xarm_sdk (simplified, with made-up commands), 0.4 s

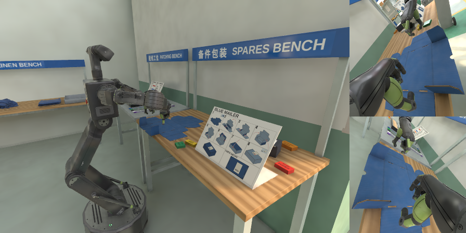R 422 -131 94, 9 18 -98, 43 88 20, 32, tips 16 14 108, 16 79 109, 6 43 74, -10 40 66, -22 39 60. L 419 124 93, 9 -16 -98, -46 87 -18, 32, tips 15 -14 109, 16 -79 109, 6 -43 74, -10 -40 66, -21 -39 60. Base. Camera -119 -1263 543, 47 83 -31, 86 -50 -3
right.set_servo_cartesian([421.6, -131.4, 94.0, 168.7, 0.0, 153.8])
right.set_gripper_position(281)
right.move_thumb(15.7, 14.4, 107.7)
right.move_index(15.8, 78.9, 108.6)
right.move_middle(6.3, 43.4, 74.5)
right.move_ring(-10.2, 40.3, 66.4)
right.move_little(-21.6, 38.9, 59.6)
left.set_servo_cartesian([419.4, 123.6, 93.4, -169.4, 0.2, -151.8])
left.set_gripper_position(286)
left.move_thumb(15.2, -13.8, 108.7)
left.move_index(15.8, -78.9, 108.6)
left.move_middle(6.3, -43.3, 74.5)
left.move_ring(-9.9, -40.3, 66.4)
left.move_little(-21.5, -39.0, 59.8)
base.move(0.0, 0.0, 0.0)

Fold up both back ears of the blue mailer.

right.set_servo_cartesian([517.8, -163.7, 72.9, 168.4, -0.2, 158.5])
right.move_thumb(15.7, 14.5, 107.6)
right.move_index(15.7, 79.0, 108.5)
right.move_middle(6.3, 43.8, 74.5)
right.move_ring(-9.8, 40.4, 66.4)
right.move_little(-21.4, 38.9, 59.6)
left.set_servo_cartesian([515.6, 156.5, 71.5, -169.1, 0.2, -156.8])
left.set_gripper_position(287)
left.move_index(15.7, -79.0, 108.5)
left.move_middle(6.3, -43.7, 74.5)
left.move_ring(-9.9, -39.9, 66.3)
left.move_little(-21.0, -39.7, 59.9)
